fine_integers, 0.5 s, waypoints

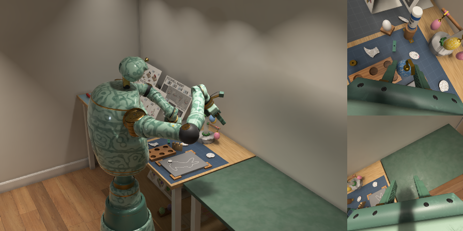R 486 -254 469, 61 -1 -80, -2 -100 -1, 46. L 398 280 160, 25 48 -84, 91 -41 3, 42. Base. Camera -286 -1935 1368, 26 86 -43, 96 -29 0
48607,-25421,46874,29757,-323,10057,4570,39821,28049,15993,-23218,-15195,-7057,4208,0,0,0

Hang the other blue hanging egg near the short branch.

48618,-25420,46872,29751,-324,10051,4570,51242,37136,19953,-28037,-8114,-8410,3983,5,-6,0
